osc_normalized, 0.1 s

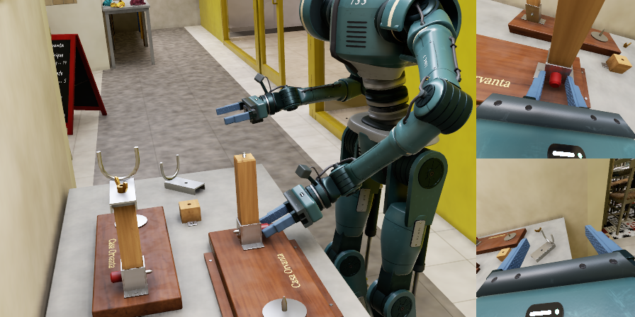R 379 -273 998, 98 -13 -13, -13 -99 -2, 110. L 474 242 877, 90 -15 -42, -17 -99 -1, 40. Base. Camera 924 1339 1477, -32 -88 -34, -93 36 -6

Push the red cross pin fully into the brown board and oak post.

[0.000, 0.000, 0.000, 0.000, 0.000, 0.000, -1.00, -0.062, 0.012, 0.025, 0.000, 0.000, 0.000, 0.28, 0.000, 0.000, 0.000]
